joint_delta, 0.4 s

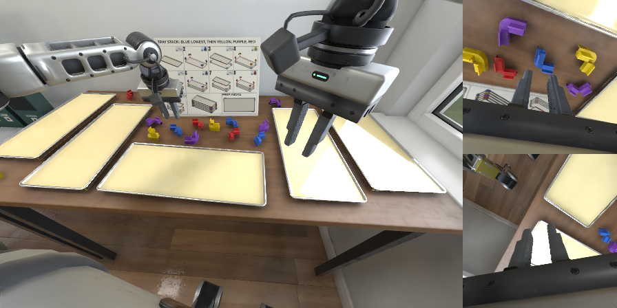R joints 110 21 -81 105 -65 98 -59, 338 -25 1105, -5 3 -100, 54 84 0, 24. L joints 101 59 -102 88 -93 79 -135, 525 365 974, 21 6 -97, -28 96 0, 24. Torso joints 405. Base. Camera 117 24 1279, 67 21 -71, 29 -96 0

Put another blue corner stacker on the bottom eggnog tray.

R460454413358436403770500 L439498483498470429513500
